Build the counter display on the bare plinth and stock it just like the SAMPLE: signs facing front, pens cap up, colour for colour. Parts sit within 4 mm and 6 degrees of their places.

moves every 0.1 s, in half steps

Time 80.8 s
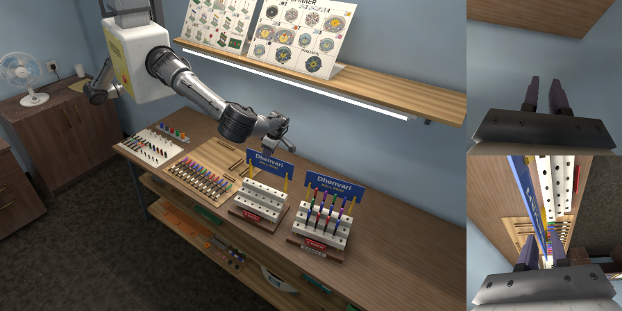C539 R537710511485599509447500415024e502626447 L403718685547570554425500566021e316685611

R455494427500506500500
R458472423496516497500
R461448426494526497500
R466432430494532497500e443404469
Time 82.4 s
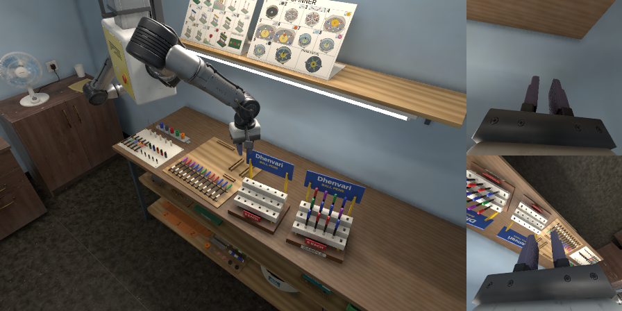C539 R509662456500600500403500475024e450563439 L403718685547570554425500566021e316685611

R497494495500502500500
R500500500
hold
hold
hold
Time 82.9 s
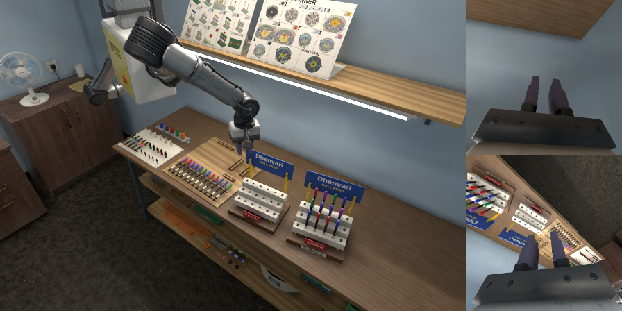C539 R509662455500600500403500476024e449563439 L403718685547570554425500566021e316685611

B501498501
B503494504
B505486508
B507478512
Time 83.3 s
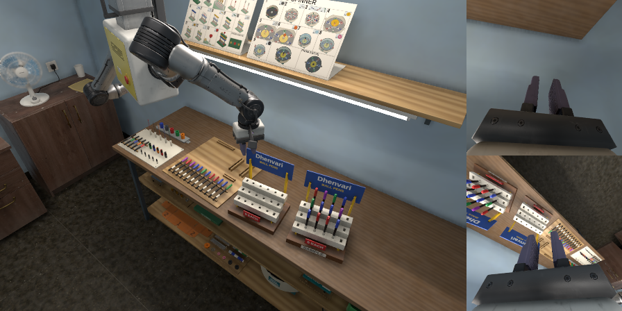C539 R514662455500600500403500474024e452563438 L404718683546570555424500565021e318685608

B509470516
B511464520
B513457524
B514451527
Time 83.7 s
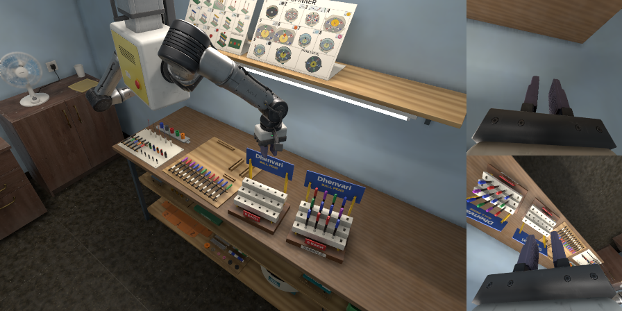C539 R533662451500600500405500468024e471563431 L410718672543570558420500560021e327685594

B514444530
B514440533
B514436535
B512433536
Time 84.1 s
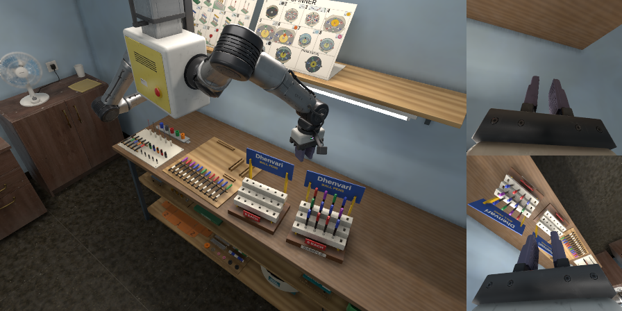C539 R563662447500600500409500459024e503563421 L418718654537570561415500552021e344685569

B511429537
B509428538
B507427538
B505429538
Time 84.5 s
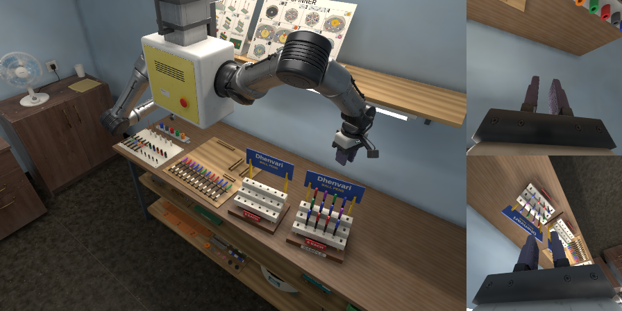C539 R596662442500600500414500449024e539563410 L429718632530570565409500542021e364685539

B503430537
B501433536
B500436533
B498440531
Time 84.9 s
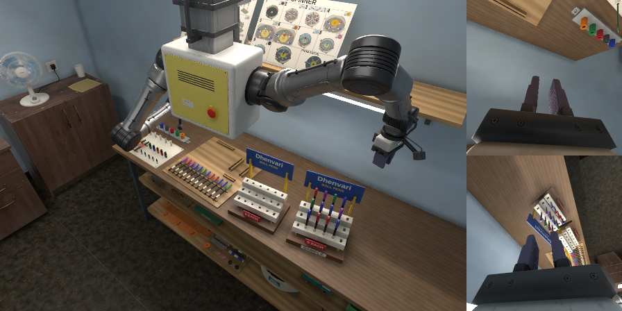C539 R625662439500600500420500440024e572563401 L439718610523570568405500532021e385685511

B496445529
B496452526
B496459523
B495465519
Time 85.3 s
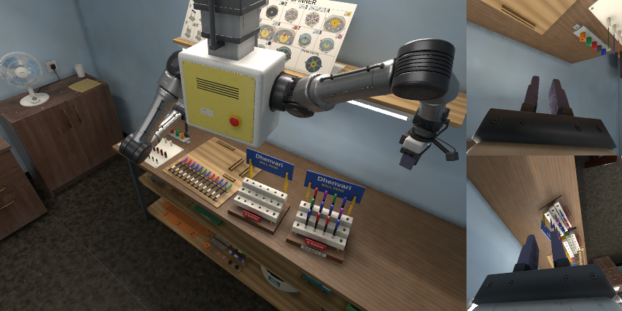C539 R645662437500600500425500434024e596563395 L446718594518570570403500525021e401685490

B496472515
B497480511
B498488507
hold
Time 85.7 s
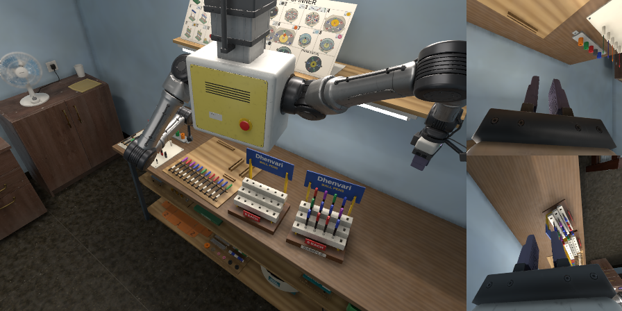C539 R652662436500600500426500432024e606563393 L449718587516570570403500522021e408685481

hold
hold
hold
hold
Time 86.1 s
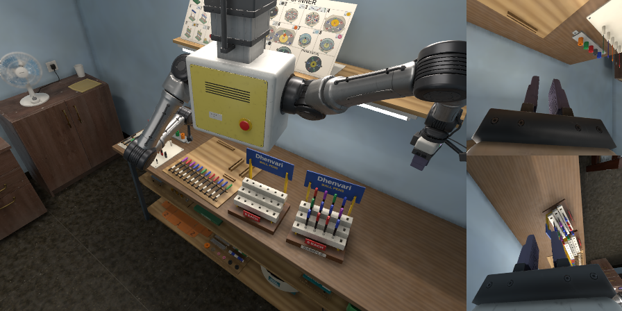C539 R652662436500600500426500432024e606563393 L449718588516570570403500522021e408685481

hold
L506502499499500498500
L520508499495502496500
L540516495489506492500e498508522
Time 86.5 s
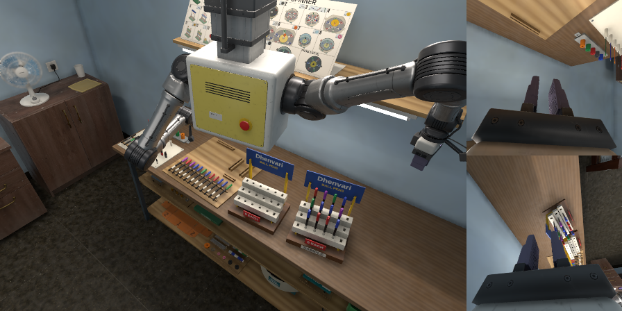C539 R652662436500600500426500432024e606563393 L452719588518571568403502523021e408686481

L559524492483510489500e495510534
L576530485479512486500e497514542
L590534478475514486500e501518549
L600538466468518487500e499518559
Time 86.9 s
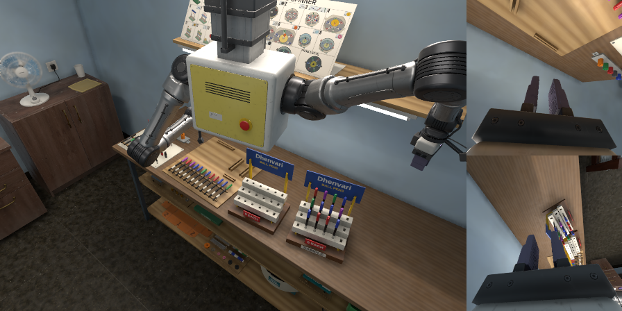C539 R652662436500600500426500432024e606563393 L468726584531579554406516531021e408689490

L605540454464522487500e499518568
L604540444461524491500e499516575
L595540430458528497500e499512580
L582540419455530505500e500508586
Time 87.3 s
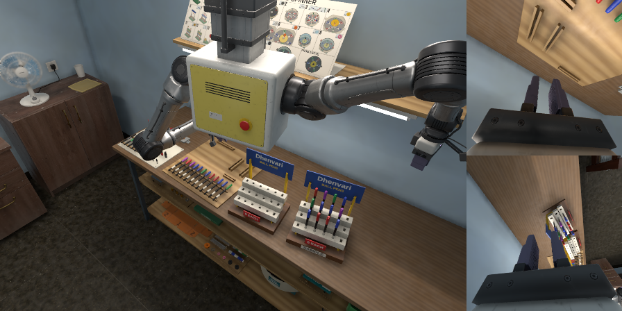C539 R652662436500600500426500432024e606563393 L490734571542588523414530540021e408692505

L561540409455530512500e501504588
L537538406456530519500e500500586
L512538406457530525500e500494586
L490536412460528532500e499490584
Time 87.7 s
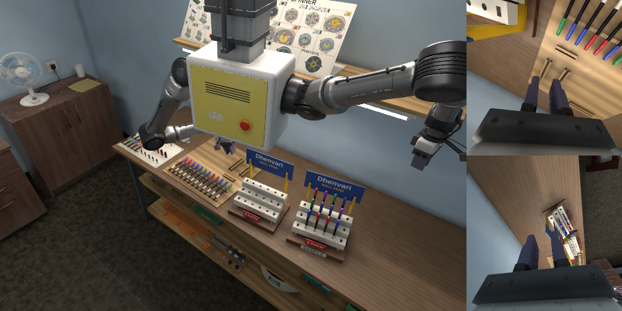C539 R652662436500600500426500432024e606563393 L496743552528595486418531548021e409692522

L467532420465528536500e499486580
L448526430468526539500e498482573
L434522442472522542500e497478567
L429516456479518542500e497478560
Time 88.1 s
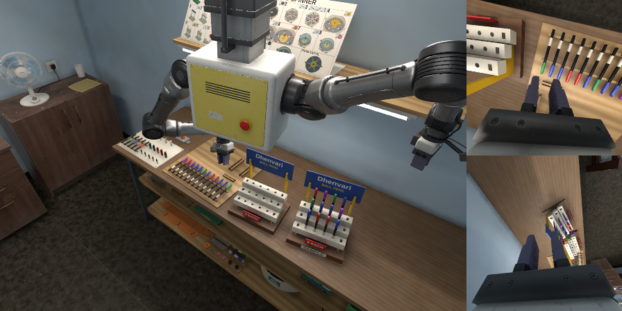C539 R652662436500600500426500432024e606563393 L485748538496593464420519557021e408689538

L428510465483516541500e498480553
L428506474485514537500e496480545
L435502484489512531500e496482536
L447500489491508525500e497484529
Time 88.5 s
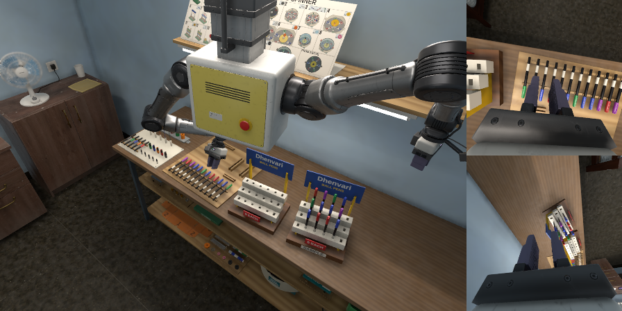C539 R652662436500600500426500432024e606563393 L471749533470585457423504563021e407685547

L462498493494506519500e499490519
L478498496498504513500e499494512
L490500498
hold
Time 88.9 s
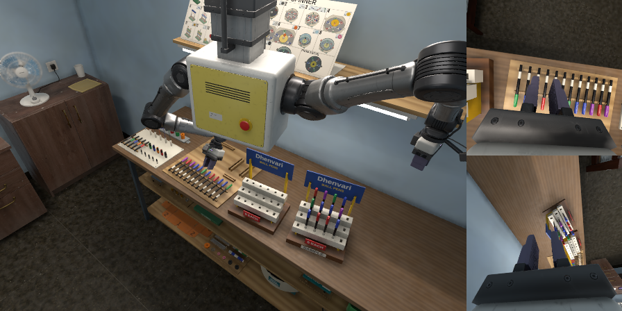C539 R652662436500600500426500432024e606563393 L466749532463582457424500565021e407683550

hold
hold
L506516495
L514536488
L526562480
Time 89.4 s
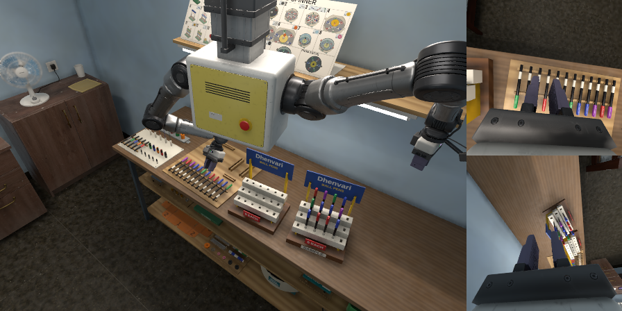C539 R652662436500600500426500432024e606563393 L468753531463582457424500565021e409685549

L533582476
L531590477
L524588481499500498500
L514570488
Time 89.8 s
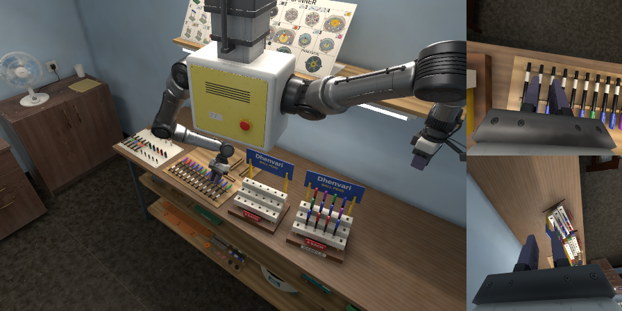C539 R652662436500600500426500432024e606563393 L474771526463582456424500565021e419694543

L507548496
L500524500
L498510501
L500504500
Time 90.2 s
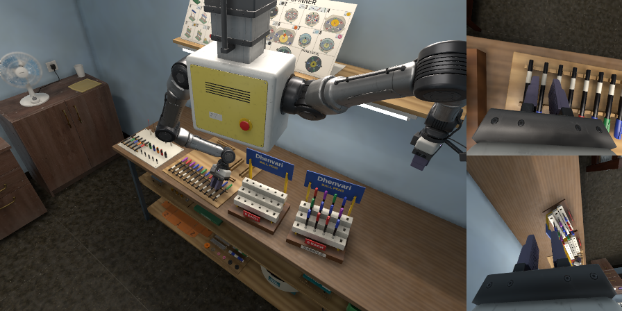C539 R652662436500600500426500432024e606563393 L474777526463582456424501565021e423696542

hold
hold
hold
L498514501
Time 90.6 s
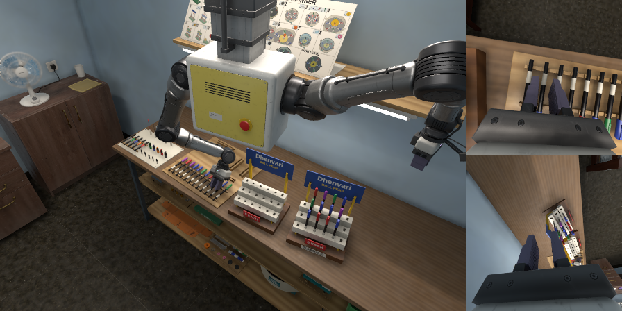C539 R652662436500600500426500432024e606563393 L475778526463582456424501565021e423696542

L498528501
L500532500
L503530501500502500500
L501522502
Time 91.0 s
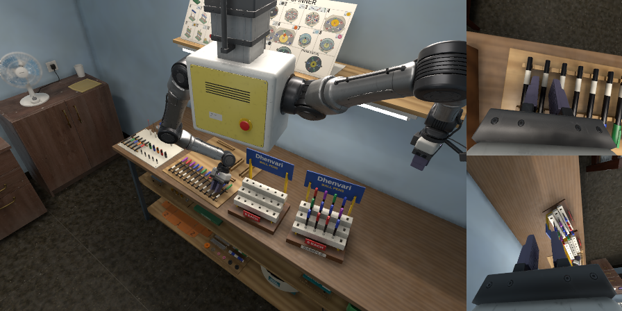C539 R652662436500600500426500432024e606563393 L474784526463582456424500565021e426697541

L501514502500500500487
L500508500
L500506500
hold
